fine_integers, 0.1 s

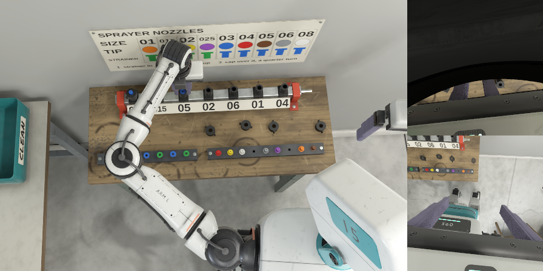R 300 -100 494, 0 0 -100, 0 -100 0, 128. L 517 386 113, 0 0 -100, 11 -99 0, 26. Base. Camera 46 279 1399, 25 2 -97, 6 -100 -1
30007,-9989,49414,-31406,-3,7,12800,51693,38580,11346,-31369,-1691,65,2630,0,0,0

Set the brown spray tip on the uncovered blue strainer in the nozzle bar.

30000,-9993,49415,-31406,-3,7,12800,51422,38259,13267,-31376,-1694,65,2630,0,1,3
